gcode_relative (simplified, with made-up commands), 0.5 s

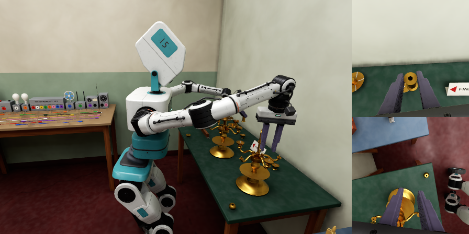R 569 -310 356, 0 8 -100, -99 11 1, 32. L 689 474 225, 66 25 -71, 35 -94 0, 29. Base. Camera 236 -1053 741, -5 94 -34, 100 6 2

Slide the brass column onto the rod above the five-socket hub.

T2 G91 G1 X30.4 Y-93.3 Z72.1 A0.2 B-0.4 C-13.0 S0.1
